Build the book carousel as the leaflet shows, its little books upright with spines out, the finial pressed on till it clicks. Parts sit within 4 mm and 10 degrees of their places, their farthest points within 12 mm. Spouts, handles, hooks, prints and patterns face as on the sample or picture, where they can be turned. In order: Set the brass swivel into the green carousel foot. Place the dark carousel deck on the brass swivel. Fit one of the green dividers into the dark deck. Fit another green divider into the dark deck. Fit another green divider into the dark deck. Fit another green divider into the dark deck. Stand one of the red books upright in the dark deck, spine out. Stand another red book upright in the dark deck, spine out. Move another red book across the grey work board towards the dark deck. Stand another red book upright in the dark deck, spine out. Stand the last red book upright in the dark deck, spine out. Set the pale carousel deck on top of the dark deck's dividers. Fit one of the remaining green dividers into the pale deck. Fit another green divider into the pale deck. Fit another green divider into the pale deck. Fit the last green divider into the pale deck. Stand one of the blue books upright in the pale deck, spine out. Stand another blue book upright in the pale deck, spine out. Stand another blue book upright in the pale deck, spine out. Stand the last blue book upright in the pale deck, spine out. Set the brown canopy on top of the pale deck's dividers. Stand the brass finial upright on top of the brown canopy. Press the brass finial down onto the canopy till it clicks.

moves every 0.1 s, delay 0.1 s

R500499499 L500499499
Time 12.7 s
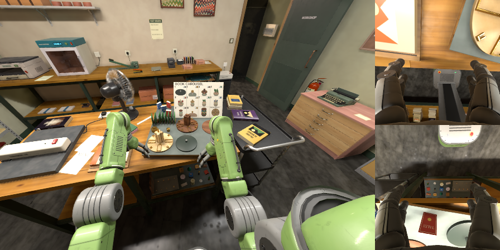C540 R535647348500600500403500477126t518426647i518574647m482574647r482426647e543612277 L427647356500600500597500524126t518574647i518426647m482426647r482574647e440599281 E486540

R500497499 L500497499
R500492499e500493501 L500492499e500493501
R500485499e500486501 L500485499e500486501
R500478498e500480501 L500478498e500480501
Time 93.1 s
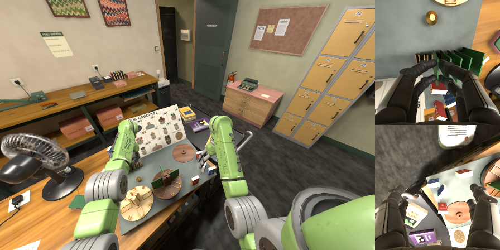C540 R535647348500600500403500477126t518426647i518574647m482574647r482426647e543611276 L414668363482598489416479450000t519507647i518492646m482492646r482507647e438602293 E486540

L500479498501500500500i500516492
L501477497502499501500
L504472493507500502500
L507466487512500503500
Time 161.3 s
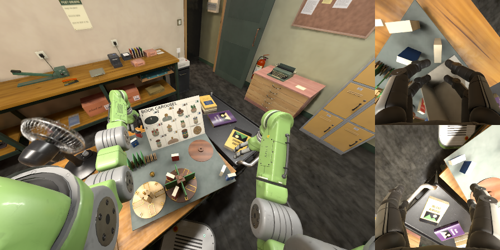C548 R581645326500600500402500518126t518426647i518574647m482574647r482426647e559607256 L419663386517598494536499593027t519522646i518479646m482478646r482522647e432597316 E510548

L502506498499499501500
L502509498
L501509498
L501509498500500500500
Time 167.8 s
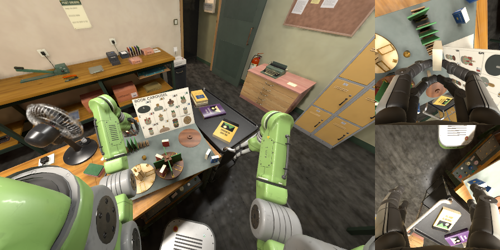C548 R580646326499600500402499518126t518426647i518574647m482574647r482426647e558608257 L424639365510595529493471595012t519513646i518485646m482494647r482504647e441615283 E510548

B461461500
B467467500
B475475500
B483484500
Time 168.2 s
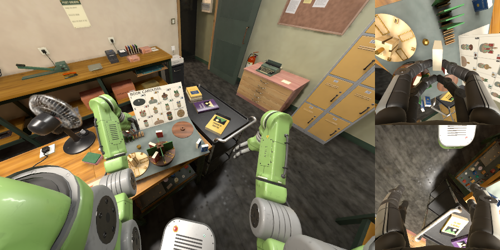C548 R580646327499600500402499518126t518426647i518574647m482574647r482426647e558608259 L424639365509595530493471595012t519513646i518485646m482494647r482504647e441615284 E510548

B492492500
hold
hold
hold
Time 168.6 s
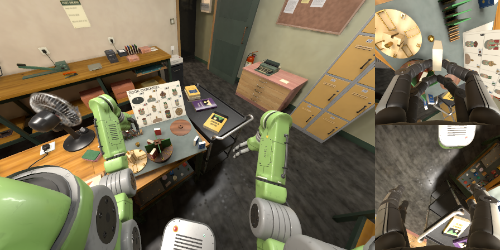C548 R580646326500600500402500518126t518426647i518574647m482574647r482426647e559608257 L424639365510595529493471595012t519513646i518485646m482494647r482504647e442615282 E510548

hold
hold
hold
hold
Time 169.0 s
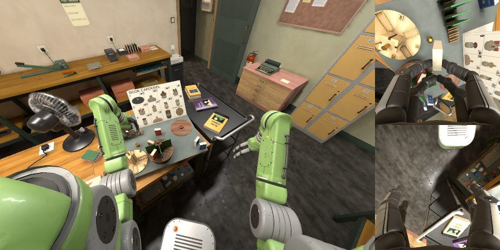C548 R581646326500600500402500518126t518426647i518574647m482574647r482426647e559608256 L424639364510595529493471595012t519513646i518485646m482494647r482504647e442615281 E510548

hold
hold
L506497506502496500500
L515495511505491500500
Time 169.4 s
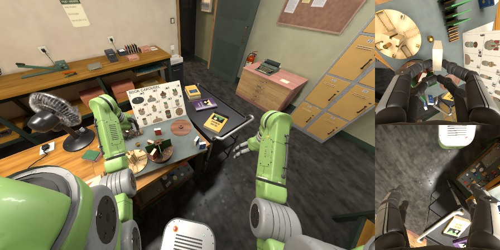C548 R581646326500600500402500518126t518426647i518574647m482574647r482426647e559608257 L425639365509595530491470595012t519513646i518485646m482494647r482504647e443615282 E510548

L525495515513486500500
L532496516520482499500
L538497516521478494500
L541499517518476488500
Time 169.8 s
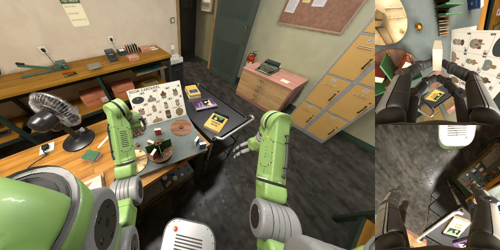C548 R581646326500600500402500518126t518426647i518574647m482574647r482426647e559608257 L437637374501585553467451580012t519513646i518485646m482494647r482504647e449626276 E510548

L544502517509475482500
L545505514499475478500
L540508508490477480500
L533510501484480483500
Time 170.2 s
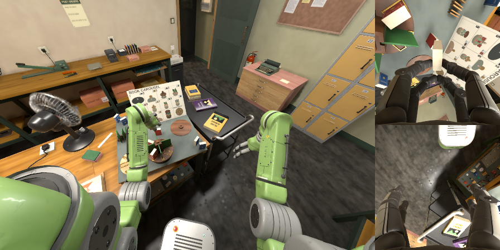C548 R581646326500600500402500518126t518426647i518574647m482574647r482426647e559608257 L456640380503584555429463560012t519513646i518485646m482494647r482504647e454628280 E510548

L526513493479483487500
L519516487476484491500
L511518485477486494500
L506520487481488496500
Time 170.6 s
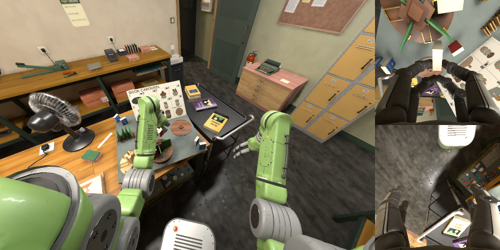C548 R581646326500600500402500518126t518426647i518574647m482574647r482426647e559608256 L465647375506596527412492548012t519513646i518485646m482494647r482504647e456621289 E510548

L502518492488491497500
L500515496494494498500
L500511498498497499500
L500507498
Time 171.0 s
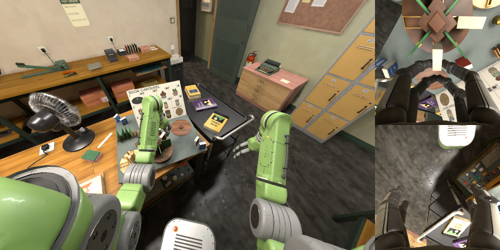C548 R581646326500600500402500518126t518426647i518574647m482574647r482426647e559608256 L465654373507599516408500539012t519513646i518485646m482494647r482504647e457620291 E510548

hold
L499500499500500500500
L500500499
L500500499
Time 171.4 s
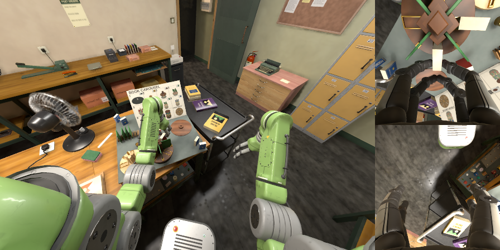C548 R581646326500600500402500518126t518426647i518574647m482574647r482426647e559608256 L465655373507599516408500539012t519513646i518485646m482494647r482504647e456621291 E510548

hold
hold
L500500498499500500500
L500502498497499500500
L499504499
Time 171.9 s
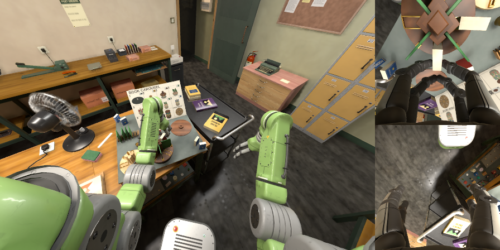C548 R581646326500600500402500518126t518426647i518574647m482574647r482426647e559608256 L465655372507599515408501539012t519513646i518485646m482494647r482504647e457621291 E510548

L499504499499500500500
L500504499
L500503499
L500503498
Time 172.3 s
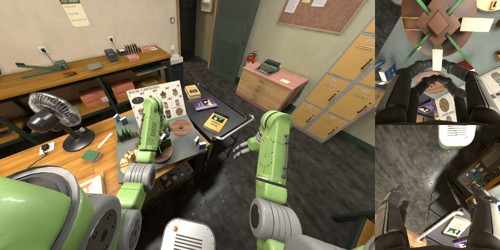C548 R581646326500600500402500518126t518426647i518574647m482574647r482426647e559608256 L465657372507599513408502538012t519513646i518485646m482494647r482504647e457622292 E510548

L500504498
L500504498
L500504499
L499503499
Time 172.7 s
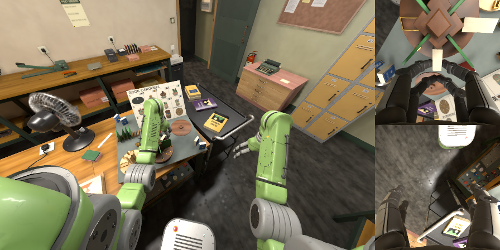C548 R581646326500600500402500518126t518426647i518574647m482574647r482426647e559608256 L465659372507599513408502538012t519513646i518485646m482494647r482504647e456623291 E510548

hold
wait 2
Lt500495498i500508497m500509496r500491496
Lt500501500i500501500m500501500r500499500
L500501499i500499500m500499500r500501500
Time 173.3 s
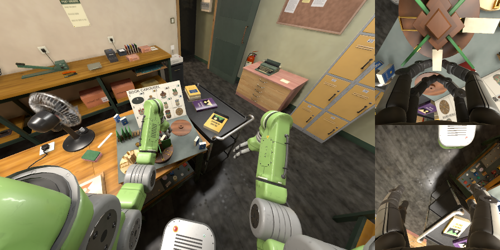C548 R581646326500600500402500518126t518426647i518574647m482574647r482426647e559608257 L465659373507599513408502538013t519514646i518484646m482493647r482505647e456623292 E510548

Lt500502500i500499500m500499500r500501500
Lt500502500i500498500m500498499r500502499
Lt500503500i500497500m500498499r500502499
Lt500508500i500491500m500488499r500512499
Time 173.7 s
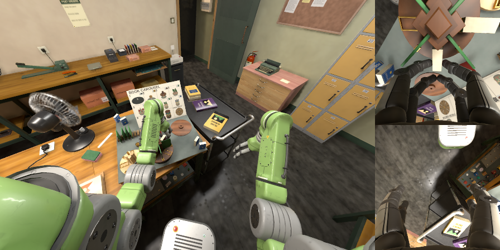C548 R581646326500600500402500518126t518426647i518574647m482574647r482426647e559608256 L465660372507599513408502539018t519516646i518482646m482491646r482507647e456623291 E510548

Lm500487500r500515500
Lt500504500i500495500
Li500500501
Li500503500
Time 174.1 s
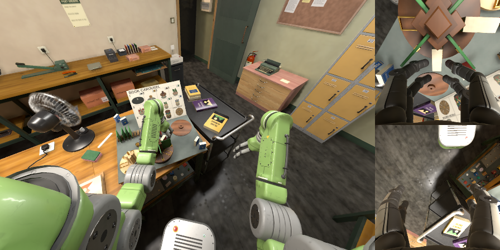C548 R581646326500600500402500518126t518426647i518574647m482574647r482426647e559608256 L465660372507599513408502539031t519523646i518475647m482478646r482522647e456623291 E510548

Li500503500
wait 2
L500490499
L499482499500499500500
L499478500500494500500
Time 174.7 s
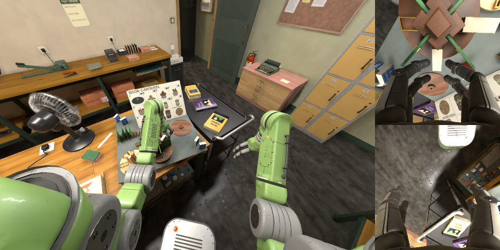C548 R581646326500600500402500518126t518426647i518574647m482574647r482426647e559608256 L465659372507599513408502538029t519522646i518478646m482478646r482522647e456622291 E510548

L498480501500486500500
L496482507501476500500
L494486512501469500500
L493494515501465500500
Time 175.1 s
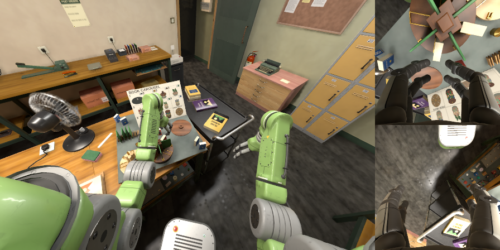C548 R581646326500600500402500518126t518426647i518574647m482574647r482426647e559608257 L464650375504599515401502513029t519522646i518478646m482478646r482522647e457618296 E510548

L492501515501463501500
L491505514501463501500
L492507513501463501500
L492508513501463501500
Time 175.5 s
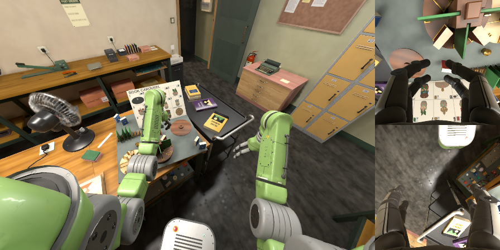C548 R581646326500600500402500518126t518426647i518574647m482574647r482426647e559608256 L461650381495599515406501467029t519522646i518478646m482478646r482522647e458619300 E510548

L492508512501463501500
L492508512501463501500
L492508512501463500500
L491508513501463501500
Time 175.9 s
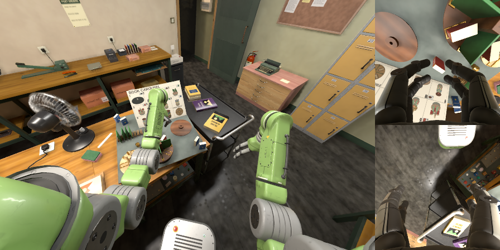C548 R581646326500600500402500518126t518426647i518574647m482574647r482426647e559608256 L457655387486599510442500418029t519522646i518478646m482478646r482522647e459617309 E510548

L490508513501463501500
L492510512501465501500
L493512510501468501500
L495512506500474501500
